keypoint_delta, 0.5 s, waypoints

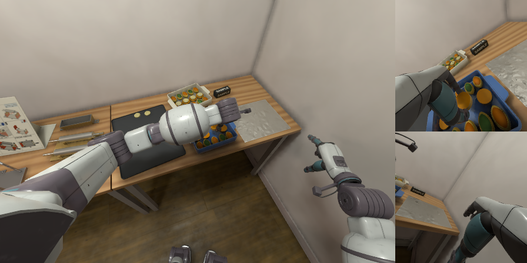R 480 583 316, 9 83 55, 14 -56 82, 86, tips 21 -14 152, 22 130 153, 9 54 93. L 90 634 517, 0 100 0, 37 0 -93, 28, tips 22 -24 153, 22 -91 154, 9 -54 84. Base. Head 9 53. Camera 1518, 0 80 60, 100 0 0

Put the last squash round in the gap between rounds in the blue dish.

R501500501499502496500497503t500500500i500500500m500500500 L499534502494499513505499486t500497499i500504499m500500501 B500500500
